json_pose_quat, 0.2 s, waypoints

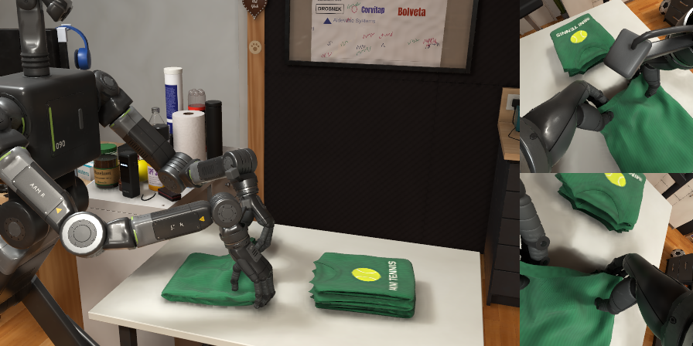R 571 -56 824, -29 7 -95, 96 -1 -29, 50, tips 15 15 124, 21 80 125, 4 80 125, -13 81 122, -28 82 109. L 529 59 877, -26 -35 -90, -96 1 27, 3, tips 17 -42 123, 21 -60 126, 4 -59 126, -13 -53 122, -28 -54 109. Base. Camera 977 -1196 1531, -30 90 -32, 95 32 0
{"right": {"position": [0.571, -0.056, 0.824], "rotation": [0.128, -0.707, -0.691, 0.079], "gripper": 0.050, "thumb": [0.015, 0.015, 0.124], "index": [0.021, 0.080, 0.125], "middle": [0.004, 0.080, 0.125], "ring": [-0.013, 0.081, 0.122], "little": [-0.028, 0.082, 0.109]}, "left": {"position": [0.529, 0.059, 0.877], "rotation": [0.222, 0.702, -0.676, 0.028], "gripper": 0.003, "thumb": [0.017, -0.042, 0.123], "index": [0.021, -0.060, 0.126], "middle": [0.004, -0.059, 0.126], "ring": [-0.013, -0.053, 0.122], "little": [-0.028, -0.054, 0.109]}, "base": [0.000, 0.000, 0.000]}

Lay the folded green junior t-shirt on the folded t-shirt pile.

{"right": {"position": [0.568, -0.055, 0.823], "gripper": 0.046, "thumb": [0.015, 0.018, 0.124], "index": [0.021, 0.078, 0.125], "middle": [0.004, 0.079, 0.125], "ring": [-0.013, 0.077, 0.122], "little": [-0.028, 0.079, 0.109]}, "left": {"gripper": 0.000, "thumb": [0.018, -0.066, 0.111], "index": [0.020, -0.041, 0.118], "middle": [0.004, -0.050, 0.122], "ring": [-0.013, -0.052, 0.122], "little": [-0.028, -0.055, 0.109]}}
